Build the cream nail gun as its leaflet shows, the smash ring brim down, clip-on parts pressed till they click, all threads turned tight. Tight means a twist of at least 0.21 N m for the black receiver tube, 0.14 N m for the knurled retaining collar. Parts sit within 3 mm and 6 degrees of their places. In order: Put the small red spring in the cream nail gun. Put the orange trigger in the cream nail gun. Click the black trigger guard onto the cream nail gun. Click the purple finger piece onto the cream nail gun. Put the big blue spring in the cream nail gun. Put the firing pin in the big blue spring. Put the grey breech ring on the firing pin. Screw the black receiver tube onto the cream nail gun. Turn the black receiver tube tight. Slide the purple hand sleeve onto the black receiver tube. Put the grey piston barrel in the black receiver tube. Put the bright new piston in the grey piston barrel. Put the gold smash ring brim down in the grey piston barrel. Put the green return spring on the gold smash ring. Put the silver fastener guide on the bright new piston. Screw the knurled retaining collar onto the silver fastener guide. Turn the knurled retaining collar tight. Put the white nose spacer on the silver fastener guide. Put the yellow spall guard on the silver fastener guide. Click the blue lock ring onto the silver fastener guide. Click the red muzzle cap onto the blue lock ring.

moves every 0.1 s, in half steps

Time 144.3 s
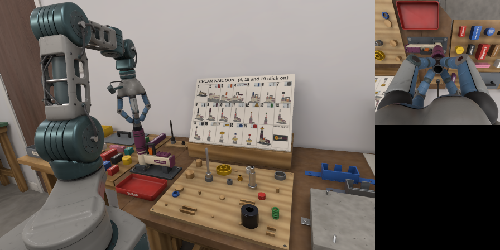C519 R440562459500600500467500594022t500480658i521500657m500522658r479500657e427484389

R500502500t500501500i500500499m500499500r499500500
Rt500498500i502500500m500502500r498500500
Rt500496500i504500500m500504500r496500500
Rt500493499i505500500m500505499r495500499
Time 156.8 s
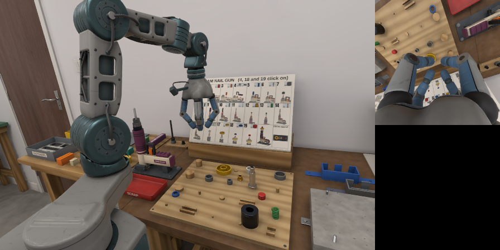C519 R505567431500600500512500599027t500477657i524500657m500523657r476500657e452484384

R591552460499516498500
R589556462500516500500
R586564465500516500500
R576572468499516498500
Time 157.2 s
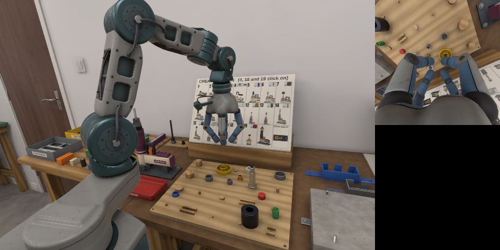C519 R524580423499600499523501597027t500477657i524500657m500523657r476500657e467487386

R567580470501516498500
R550582479501514498500
R530580488499512498500
R514566496499508498500
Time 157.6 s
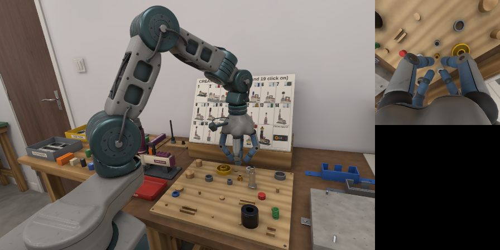C519 R533597419499600499533501594027t500477657i524500657m500523657r476500657e480492389

R502546499
R498526501
R498510501
hold
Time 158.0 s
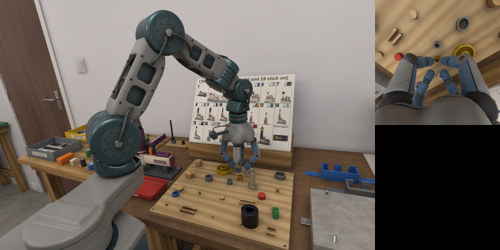C519 R533602419500600500533500594027t500477657i524500657m500523657r476500657e483494390

hold
R500516500
R499532498
R499540498e509518512
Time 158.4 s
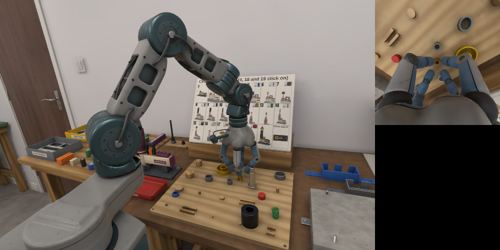C519 R533607418500600499533501594027t500477657i524500657m500523657r476500657e484495391

R500536500
R498530501
R500522500
R502512499
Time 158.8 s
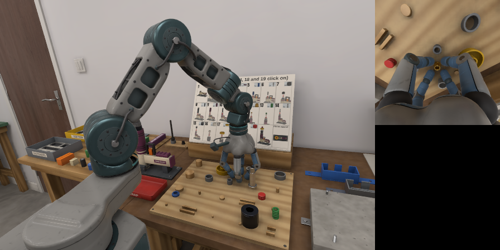C519 R533612418500600500533500594027t500477657i524500657m500523657r476500657e486499393

R500504500
hold
Rt500504500i496500500m500496500r504500500
hold
Rt500504500i496500500m500496500r504500500
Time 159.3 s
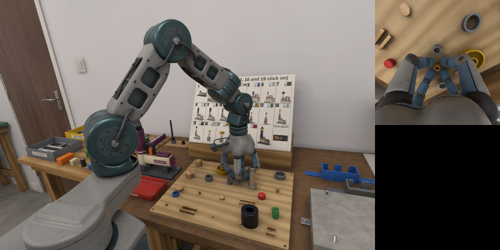C519 R533613418500600500533500594022t500480657i521500657m500521657r479500657e486499393

Rt500505500i496500500m500496500r504500500
Ri496500500m500496500r504500500
Rt500505500i496500500m500496500r504500500
Rt500505500i496500500m500496500r504500500
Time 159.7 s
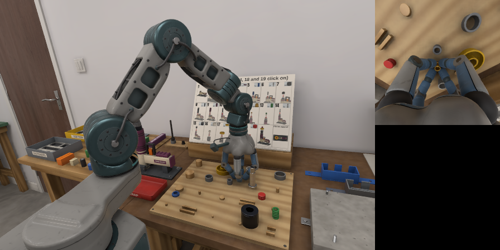C519 R533613418500600500533500594013t500484658i517500657m500517657r483500657e486499393

Rt500499500i496500500m500501500r505500500
Rt500502499i499500499m500498499r501500499
Rt500505497i495500497m500493496r505500497
Rt500508496i491500495m500489495r509500495
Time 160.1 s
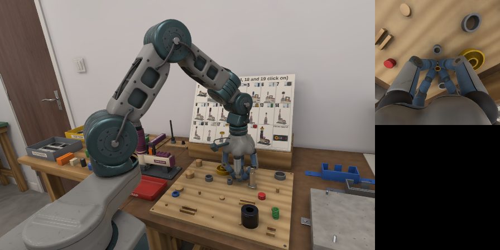C519 R533613418500600500533500594012t500486657i515500657m500516657r484500657e486499393

Rt500507497
hold
hold
R498476501
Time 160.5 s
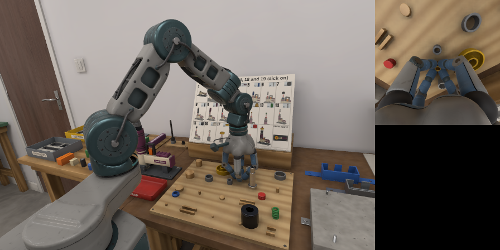C519 R533612418500600500533500594011t500486657i515500657m500516657r485500657e486499393

R492450502
R478424510
R459414517
R443414525
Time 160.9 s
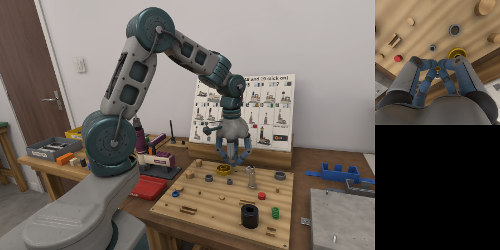C519 R527596421500600500533500594011t500486657i515500657m500516657r485500657e477492390

R430420531
R422426535
R420428535
R418430536
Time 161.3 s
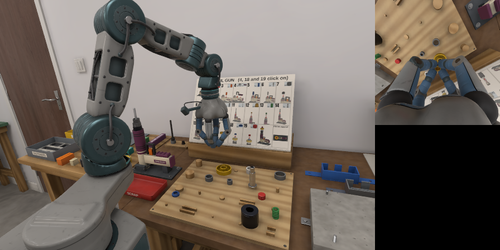C519 R511580428501600500533500594011t500486657i515500657m500516657r485500657e461486387

R418432534
R418432536
R418430536
R418432536
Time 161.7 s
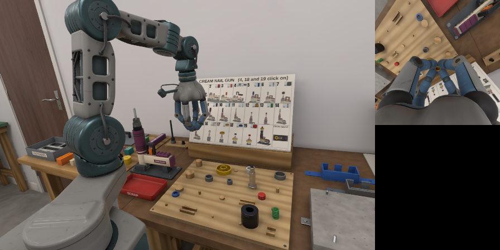C519 R494566435501600500533500594011t500486657i515500657m500516657r485500657e447483384

R418432536501500502500
R418434536
R418434536
R418434536
